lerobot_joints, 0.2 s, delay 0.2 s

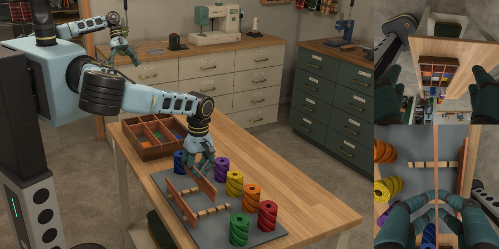R joints 68 130 -88 128 -88 69 21, 214 -504 132, 1 0 -100, -92 39 -1, 0, tips 19 -7 130, 19 7 131, -19 8 131, -19 -7 131. L joints 88 48 -79 71 -65 95 8, 532 235 250, -14 -46 -88, 95 -31 0, 112, tips 19 66 131, 19 -66 131, -19 -66 131, -19 66 131. Torso joints 732. Base. Camera -504 -1116 748, 66 61 -44, 67 -74 0
{"right_j1.pos": 68.1, "right_j2.pos": 130.1, "right_j3.pos": -88.3, "right_j4.pos": 128.0, "right_j5.pos": -88.3, "right_j6.pos": 69.0, "right_j7.pos": 20.6, "right_grip.pos": 0, "right_thumb_x.pos": 18.5, "right_thumb_y.pos": -7.4, "right_thumb_z.pos": 130.1, "right_index_x.pos": 18.6, "right_index_y.pos": 7.4, "right_index_z.pos": 130.8, "right_middle_x.pos": -18.6, "right_middle_y.pos": 7.5, "right_middle_z.pos": 131.1, "right_ring_x.pos": -18.6, "right_ring_y.pos": -7.3, "right_ring_z.pos": 130.9, "left_j1.pos": 88.5, "left_j2.pos": 48.4, "left_j3.pos": -79.3, "left_j4.pos": 70.7, "left_j5.pos": -65.5, "left_j6.pos": 95.4, "left_j7.pos": 7.6, "left_grip.pos": 100, "left_thumb_x.pos": 18.6, "left_thumb_y.pos": 66.1, "left_thumb_z.pos": 131.0, "left_index_x.pos": 18.6, "left_index_y.pos": -66.1, "left_index_z.pos": 131.0, "left_middle_x.pos": -18.6, "left_middle_y.pos": -66.1, "left_middle_z.pos": 131.0, "left_ring_x.pos": -18.6, "left_ring_y.pos": 66.1, "left_ring_z.pos": 131.0, "t1.pos": 732.3, "forward.pos": 0.0, "left.pos": 0.0, "turn_left.pos": 0.0}

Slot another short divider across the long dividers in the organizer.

{"right_j1.pos": 68.9, "right_j2.pos": 129.7, "right_j3.pos": -84.0, "right_j4.pos": 129.7, "right_j5.pos": -86.3, "right_j6.pos": 73.1, "right_j7.pos": 22.4, "right_grip.pos": 0, "right_thumb_x.pos": 18.5, "right_thumb_y.pos": 9.6, "right_thumb_z.pos": 120.5, "right_index_x.pos": 18.6, "right_index_y.pos": -18.6, "right_index_z.pos": 113.9, "right_middle_x.pos": -18.6, "right_middle_y.pos": -19.5, "right_middle_z.pos": 113.8, "right_ring_x.pos": -18.6, "right_ring_y.pos": 18.7, "right_ring_z.pos": 114.1, "left_j1.pos": 88.5, "left_j2.pos": 48.4, "left_j3.pos": -79.3, "left_j4.pos": 70.7, "left_j5.pos": -65.5, "left_j6.pos": 95.4, "left_j7.pos": 7.6, "left_grip.pos": 100, "left_thumb_x.pos": 18.6, "left_thumb_y.pos": 66.1, "left_thumb_z.pos": 131.0, "left_index_x.pos": 18.6, "left_index_y.pos": -66.1, "left_index_z.pos": 131.0, "left_middle_x.pos": -18.6, "left_middle_y.pos": -66.1, "left_middle_z.pos": 131.0, "left_ring_x.pos": -18.6, "left_ring_y.pos": 66.1, "left_ring_z.pos": 131.0, "t1.pos": 732.2, "forward.pos": -0.1, "left.pos": 0.0, "turn_left.pos": 0.0}
